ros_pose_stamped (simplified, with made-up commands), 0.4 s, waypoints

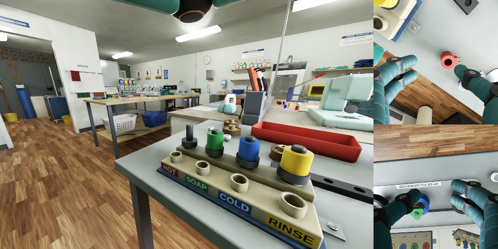R 405 -337 142, 1 -1 -100, -15 99 -1, 40, tips 0 -29 146, 12 28 147, -12 28 146. L 415 -43 125, -1 -1 -100, 75 -66 0, 49, tips 0 34 145, 12 -32 146, -12 -33 146. Base. Camera 172 68 187, 66 70 -28, 73 -68 0
right_pose: {position: {x: 0.4055, y: -0.3365, z: 0.1424}, orientation: {x: -0.075, y: 0.997, z: -0.003, w: 0.004}}
right_gripper: {position: 0.0398}
right_thumb: {thumb_x: 0.0000, thumb_y: -0.0288, thumb_z: 0.1455}
right_index: {index_x: 0.0115, index_y: 0.0283, index_z: 0.1468}
right_middle: {middle_x: -0.0115, middle_y: 0.0278, middle_z: 0.1463}
left_pose: {position: {x: 0.4150, y: -0.0431, z: 0.1249}, orientation: {x: 0.911, y: 0.413, z: -0.007, w: 0.002}}
left_gripper: {position: 0.0495}
left_thumb: {thumb_x: 0.0000, thumb_y: 0.0340, thumb_z: 0.1452}
left_index: {index_x: 0.0115, index_y: -0.0325, index_z: 0.1462}
left_middle: {middle_x: -0.0115, middle_y: -0.0327, middle_z: 0.1465}
base: {forward: 0.0000, left: 0.0000, turn_left: 0.000}

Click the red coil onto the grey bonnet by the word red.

right_pose: {position: {x: 0.4055, y: -0.3361, z: 0.1422}, orientation: {x: -0.075, y: 0.997, z: -0.002, w: 0.003}}
right_gripper: {position: 0.0399}
right_thumb: {thumb_x: 0.0000, thumb_y: -0.0291, thumb_z: 0.1456}
right_index: {index_x: 0.0115, index_y: 0.0282, index_z: 0.1469}
right_middle: {middle_x: -0.0115, middle_y: 0.0271, middle_z: 0.1462}
left_pose: {position: {x: 0.4184, y: -0.0890, z: 0.0811}, orientation: {x: 0.998, y: 0.069, z: -0.004, w: 0.006}}
left_thumb: {thumb_x: 0.0000, thumb_y: 0.0335, thumb_z: 0.1448}
left_index: {index_x: 0.0115, index_y: -0.0324, index_z: 0.1462}
left_middle: {middle_x: -0.0115, middle_y: -0.0330, middle_z: 0.1465}
base: {forward: 0.0000, left: -0.0001, turn_left: 0.000}
